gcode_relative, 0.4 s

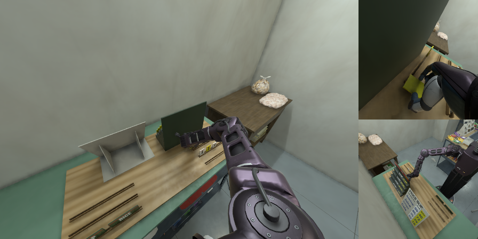R 507 -429 31, 28 1 -96, 6 -100 0, 20, tips 13 16 91, 14 60 92, 5 38 54, -8 35 48, -18 35 44. Base. Camera 120 -54 686, 63 -46 -63, -59 -81 0

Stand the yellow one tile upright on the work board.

G91 G1 X-2.0 Y-9.5 Z-1.0 A0.0 B-1.7 C-3.3 S4.5
M100 (thumb) 1.1 -0.1 -0.8
